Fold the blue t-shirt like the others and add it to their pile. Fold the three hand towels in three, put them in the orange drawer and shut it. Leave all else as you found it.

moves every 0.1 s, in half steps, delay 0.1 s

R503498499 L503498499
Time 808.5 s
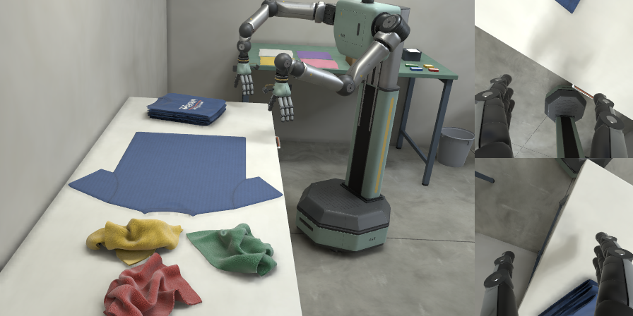C525 R514689892500600500546500411126t500425645i523574647m500574647r477574647e549589950 L554682772500600501456499590126t500576645i523426647m500426647r477426647e633654804

hold
L498496499496506500500
L493490496490514502500
L487484496485524504500
L479480494479534503500
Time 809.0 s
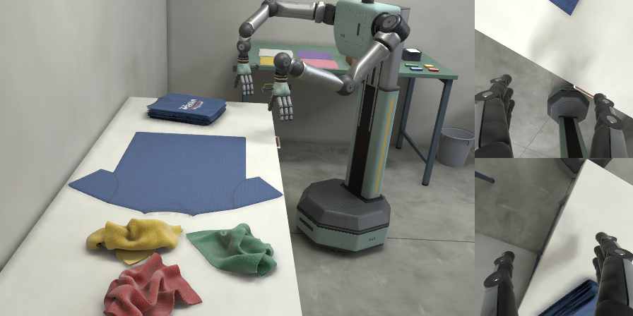C525 R514689892500600500546500411126t500425645i523574647m500574647r477574647e549589950 L553681772499600497460502592126t500576645i523426647m500426647r477426647e633654803

L471476495472544502500
L465472498466552501500
L460470504461562498500
L457468510458570495500
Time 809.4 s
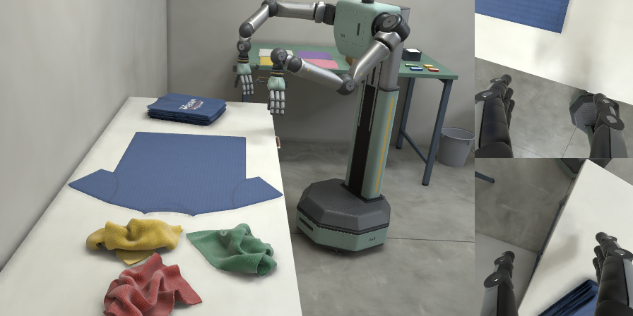C525 R514689892500600500546500411126t500425645i523574647m500574647r477574647e549589950 L546676771494597478491522597126t500576645i523426647m500426647r477426647e632652800

L454470520455578491500
L453478530452586485500
L455486540448592478500
L462498548446596473500
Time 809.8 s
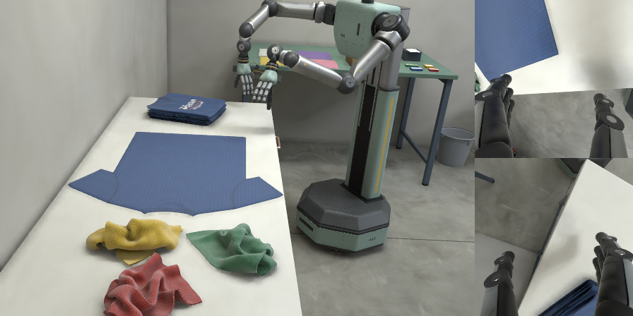C525 R514689892500600500546500411126t500425645i523574647m500574647r477574647e549589950 L535670775480586453545551573126t500576645i523426647m500426647r477426647e632649795

L469508554445600468500
L467494548441612466500
L463466537437622469500
L475450528437624469500
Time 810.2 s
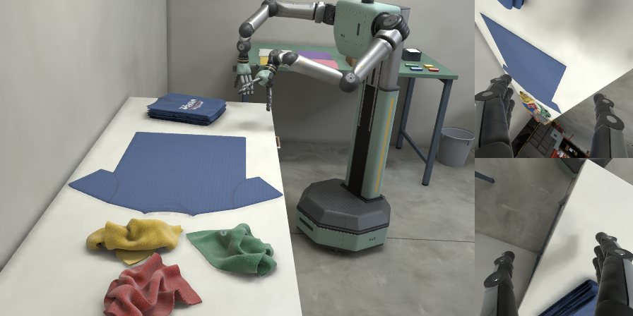C525 R514690892500600500546500411126t500425645i523574647m500574647r477574647e549589950 L525668787451568445586547481126t500576645i523426647m500426647r477426647e634642782

L494454517438616467500e520418411
L513466500437606464500e523402409
L538482481438596458500e531398415
L565502468442590451500e540400426
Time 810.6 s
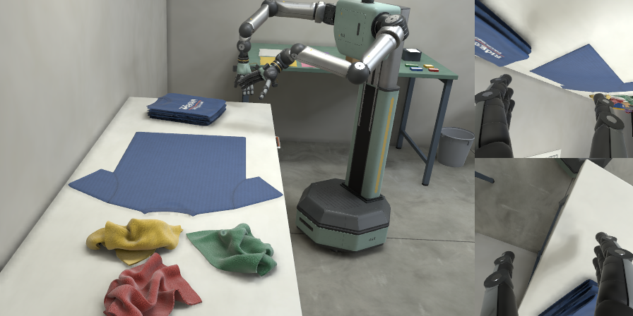C525 R514689891500600500546500411126t500425645i523574647m500574647r477574647e549589950 L523661790429561464550507413126t500576645i523426647m500426647r477426647e637628767

L591514452446584446500e549400433
L614522439454576444500e559408440
L629524435464566442500e560418452
L641524432473560442500e561422463
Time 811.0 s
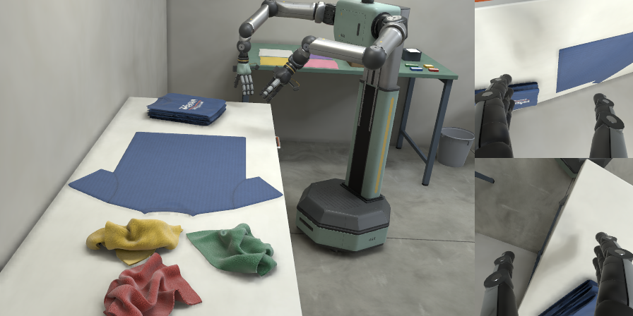C525 R514689892500600500546500411126t500425645i523574647m500574647r477574647e549589950 L541665781437575480483462409126t500576645i523426647m500426647r477426647e648607752

L647520439483552445500e562432471
L650514446490546448500e564442476
Re497504496 L645508456497538452500e558454482
L635504467504532457500e553462488
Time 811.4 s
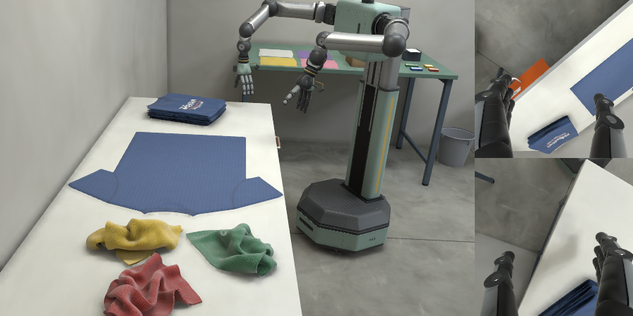C525 R514689891500600500546500411126t500425645i523574647m500574647r477574647e549589950 L573671767465593486434465433126t500576645i523426647m500426647r477426647e664593744

L620500480507528463500e544470493
L606498489508522471500e538478496
L588494495510518476500e533484496
L567494500509512482500e523488498
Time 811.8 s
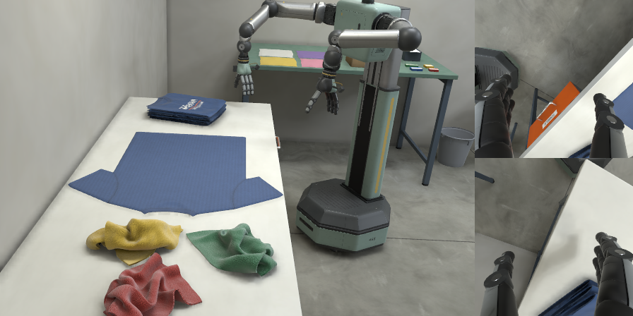C525 R514689891500600500546500411126t500425645i523574647m500574647r477574647e549590950 L601672761490599494415488449126t500576645i523426647m500426647r477426647e676586742

L548496502506508487500e513492500
L529496501504506491500e502494501
hold
hold
